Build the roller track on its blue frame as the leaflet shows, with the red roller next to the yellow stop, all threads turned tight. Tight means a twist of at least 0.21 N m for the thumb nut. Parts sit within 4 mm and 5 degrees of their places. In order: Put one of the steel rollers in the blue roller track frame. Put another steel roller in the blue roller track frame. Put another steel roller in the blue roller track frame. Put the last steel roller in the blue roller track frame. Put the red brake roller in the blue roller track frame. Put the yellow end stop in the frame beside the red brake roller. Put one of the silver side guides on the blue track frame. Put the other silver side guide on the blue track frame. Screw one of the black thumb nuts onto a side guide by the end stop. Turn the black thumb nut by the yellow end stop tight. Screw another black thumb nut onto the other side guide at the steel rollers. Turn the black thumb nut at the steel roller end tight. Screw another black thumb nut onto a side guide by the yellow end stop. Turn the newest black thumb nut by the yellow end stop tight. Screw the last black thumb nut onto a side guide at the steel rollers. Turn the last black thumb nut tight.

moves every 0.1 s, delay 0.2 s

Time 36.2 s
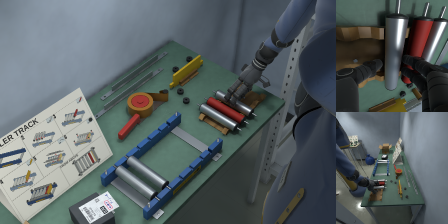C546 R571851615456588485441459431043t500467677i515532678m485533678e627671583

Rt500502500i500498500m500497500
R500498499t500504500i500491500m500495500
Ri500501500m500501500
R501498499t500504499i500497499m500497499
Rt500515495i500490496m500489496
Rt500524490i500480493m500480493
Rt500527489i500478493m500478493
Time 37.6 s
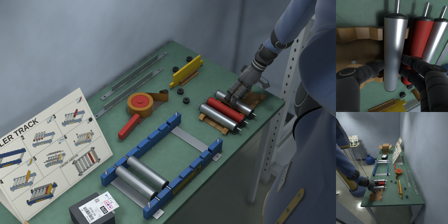C546 R571851615456589485441459431031t500473676i515527677m485526677e627671583

R492455490
R483457480e509472491
R474468470e507481493
R468479464499500500500
R464489461
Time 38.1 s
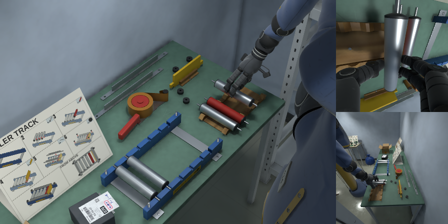C546 R567832611456589486441459431031t500473676i515527677m485526677e631654578

R464494461
R464498459
R464498459
R464497459
R463497459
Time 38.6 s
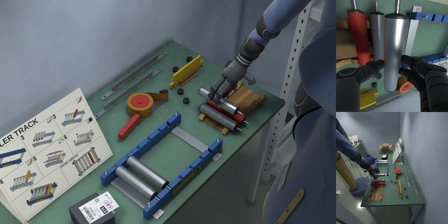C546 R548827591456589485440459431031t500473676i515527677m485526677e631651577

R464498459
R464498459
R464498459
R464497460
R463497459
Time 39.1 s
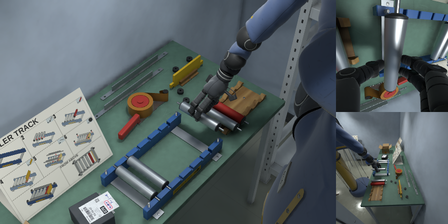C546 R529827570456589485440459431031t500473676i515527677m485526677e628659580

R464497459
R464498458
R464499459
R464502459
R466506462
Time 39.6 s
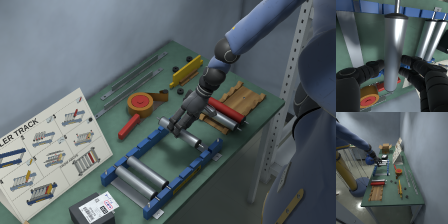C546 R509827549456589485440459431031t500473676i515527677m485526677e623674584

R472514467
R479521475
R489521486
R497516494500499501500
R501507498
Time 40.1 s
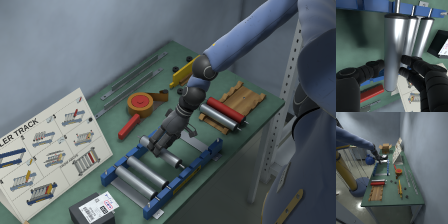C546 R492834532456589485440459431031t500473676i515527677m485526677e613698586

R502501499500500500500
hold
hold
R501504499
R501509499
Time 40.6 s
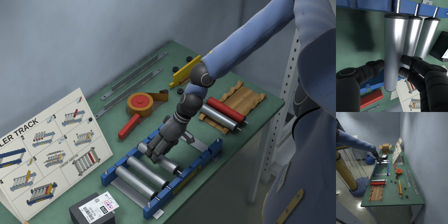C546 R491839530456588485441458431031t500473676i515527677m485526677e611703586

R502510499501501501500
R501507499
R501505498
R500504499
R501504499
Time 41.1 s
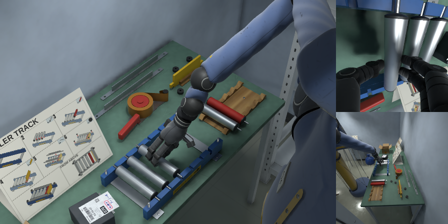C546 R492843531455588485440459431031t500473676i515527677m485526677e610706586

R501503499
R501501499
hold
hold
R501500499t500514495i500489497m500489497
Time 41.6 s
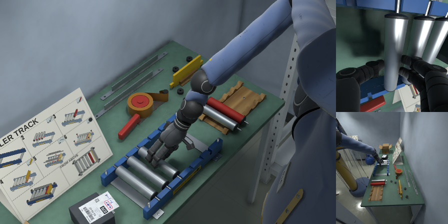C546 R491846531455588486440458431031t500473676i515527677m485526677e610707586

Rt500499500i500499500m500499500
Rt500498500i500501500m500501500
Rt500497500i500502500m500502500
Rt500497500i500503500m500503500
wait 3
R502494499m500501500
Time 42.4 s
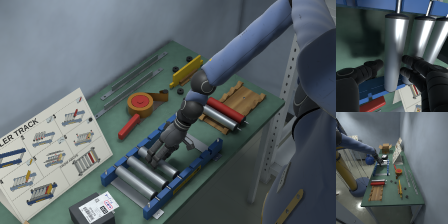C546 R491846531455588486440459431039t500469676i515531678m485530678e610708586

R503486501t500499500
R505479505t500498501m500501500
R509474508m500501500
R515474515503500497500i500501500
R524478524507500494500
